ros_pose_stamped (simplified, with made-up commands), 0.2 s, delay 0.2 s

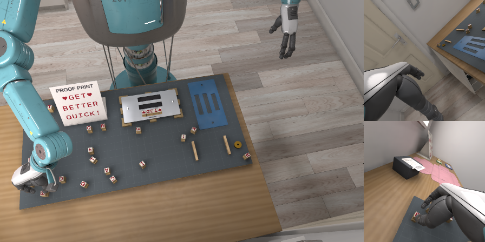R 640 -378 66, 26 -5 -97, -16 -99 1, 10, tips 15 29 124, 15 65 125, 6 44 74. L 311 482 171, 0 0 -100, -100 0 0, 96, tips 15 12 123, 21 -106 124, 4 -106 125. Base. Camera 868 -30 876, -41 14 -90, 22 97 5
right_pose: {position: {x: 0.6404, y: -0.3776, z: 0.0660}, orientation: {x: 0.988, y: -0.077, z: 0.132, w: 0.013}}
right_gripper: {position: 0.0104}
right_thumb: {thumb_x: 0.0148, thumb_y: 0.0288, thumb_z: 0.1240}
right_index: {index_x: 0.0150, index_y: 0.0647, index_z: 0.1252}
right_middle: {middle_x: 0.0062, middle_y: 0.0436, middle_z: 0.0739}
left_pose: {position: {x: 0.3107, y: 0.4818, z: 0.1707}, orientation: {x: 0.707, y: -0.707, z: 0.000, w: 0.000}}
left_gripper: {position: 0.0960}
left_thumb: {thumb_x: 0.0151, thumb_y: 0.0119, thumb_z: 0.1231}
left_index: {index_x: 0.0212, index_y: -0.1056, index_z: 0.1243}
left_middle: {middle_x: 0.0041, middle_y: -0.1062, middle_z: 0.1253}
base: {forward: 0.0000, left: 0.0000, turn_left: 0.000}

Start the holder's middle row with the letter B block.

right_pose: {position: {x: 0.6411, y: -0.3735, z: 0.0654}, orientation: {x: 0.988, y: -0.082, z: 0.131, w: 0.013}}
right_gripper: {position: 0.0102}
right_thumb: {thumb_x: 0.0149, thumb_y: 0.0285, thumb_z: 0.1240}
right_index: {index_x: 0.0148, index_y: 0.0643, index_z: 0.1251}
right_middle: {middle_x: 0.0062, middle_y: 0.0438, middle_z: 0.0741}
left_pose: {position: {x: 0.3107, y: 0.4819, z: 0.1705}, orientation: {x: 0.707, y: -0.707, z: 0.000, w: 0.001}}
base: {forward: 0.0001, left: 0.0000, turn_left: 0.000}
